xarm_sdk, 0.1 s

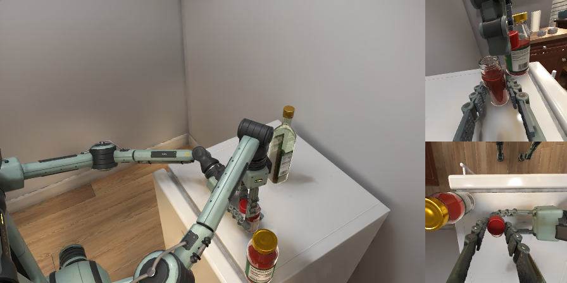R 670 -204 145, 0 0 -100, 23 97 0, 37. L 697 -199 53, 11 -95 -30, -99 -12 1, 40. Camera 317 -608 832, 39 64 -66, 85 -52 0
right.set_servo_cartesian([669.9, -204.4, 144.8, 179.9, -0.3, 167.0])
right.set_gripper_position(274)
left.set_servo_cartesian([696.9, -199.4, 52.7, 179.0, -72.5, -82.3])
left.set_gripper_position(294)

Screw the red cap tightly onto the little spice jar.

right.set_servo_cartesian([689.7, -202.6, 139.8, 180.0, 0.0, 167.0])
right.set_gripper_position(193)
left.set_servo_cartesian([696.8, -199.4, 53.0, 179.0, -72.5, -82.2])
left.set_gripper_position(212)
